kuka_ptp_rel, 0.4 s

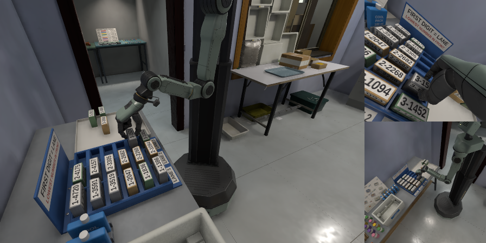R joints 43 2 114 -9 -80 13, 435 -349 105, 0 -1 -100, 54 -84 1, 16, tips 20 32 148, 21 80 150, 8 54 75, -13 52 68. Torso joints 730. Base. Camera 1047 -25 587, -84 -12 -54, -13 99 -1

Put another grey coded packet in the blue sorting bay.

PTP_REL {A1 -0.03, A2 -0.80, A3 -2.62, A4 -0.15, A5 3.35, A6 0.59}
GRIP(0.7)
